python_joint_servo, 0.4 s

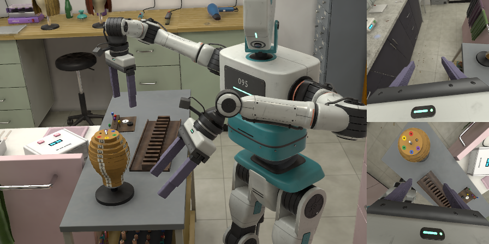R joints 122 52 -96 94 111 -108 42, 444 -292 315, 1 0 -100, 2 -100 0, 105. L joints 117 55 -101 94 -89 58 22, 634 249 325, 66 -24 -71, -35 -94 -1, 91. Torso joints 403. Base. Camera 1129 1138 994, -49 -75 -45, -82 57 -6
right.servo_j([2.127, 0.914, -1.672, 1.634, 1.937, -1.880, 0.737])
right.gripper.move(0.105)
left.servo_j([2.038, 0.961, -1.756, 1.648, -1.561, 1.018, 0.377])
left.gripper.move(0.091)
torso.move(0.403)
base.move(0.000, 0.000, 0.000)

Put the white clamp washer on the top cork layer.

right.servo_j([2.127, 0.910, -1.673, 1.633, 1.937, -1.881, 0.739])
left.servo_j([2.038, 0.968, -1.755, 1.654, -1.562, 1.016, 0.376])
base.move(0.006, 0.000, -0.128)
